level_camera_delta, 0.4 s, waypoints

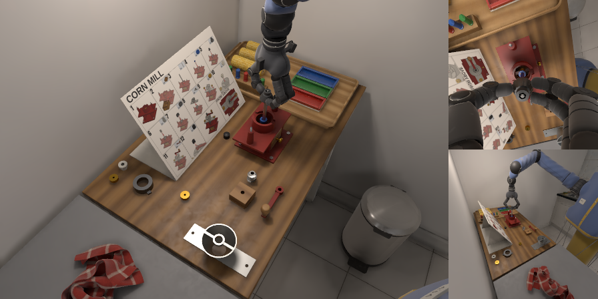R 131 686 768, 1 100 0, 58 -1 -81, 30, tips 0 -30 159, 15 23 161, -15 24 161. Base. Camera 873, 0 77 64, 100 0 0

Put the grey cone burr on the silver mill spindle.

R499549500500500500485t500509496i500495499m500491496 B500500500
